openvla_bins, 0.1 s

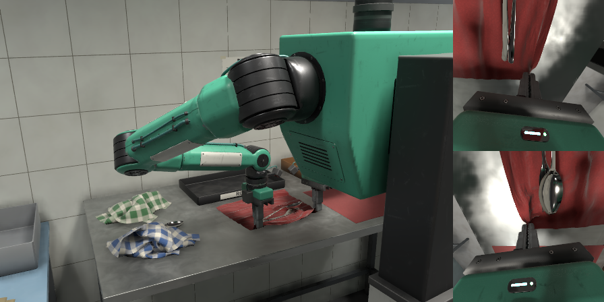R 310 189 1300, 6 98 21, -48 -15 86, 2. L 99 224 1189, 6 97 22, 48 16 -86, 3. Base. Camera 567, -3 -96 -27

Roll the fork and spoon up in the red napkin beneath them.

126 125 130 119 128 124 9 126 124 131 121 129 124 10 128 128 128
